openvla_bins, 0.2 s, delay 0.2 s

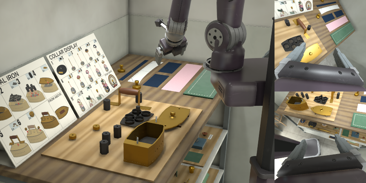R 532 -111 1765, -68 70 22, -8 -37 93, 94. L 129 -142 1745, -5 43 90, 89 -39 24, 94. Base. Camera 818, 1 -93 -37

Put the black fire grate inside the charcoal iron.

128 128 128 128 128 128 255 128 128 128 128 128 128 255 132 138 114
